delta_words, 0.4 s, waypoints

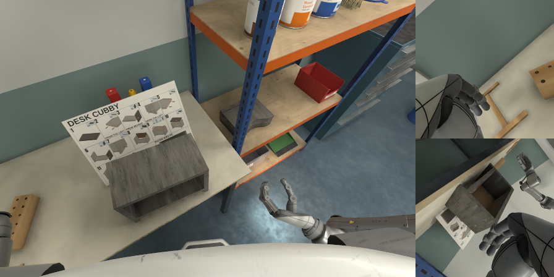R 224 619 231, -18 -17 97, -98 0 -19, 46, tips 14 20 134, 25 82 135, 7 82 135, -12 82 131. L -570 673 -34, -2 100 -4, 90 4 43, 54, tips 13 -15 134, 25 -85 135, 6 -86 135, -11 -86 131. Base. Head -5 56. Camera 1573, 0 83 56, 100 0 0

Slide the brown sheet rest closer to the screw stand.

R right 0 open 1t500500500m500500500r500500500 L left 9 down 17 near 32 tipaway 3 ccw 5 tipright 1 open 1t500500500m500499500r500499500 B500500500
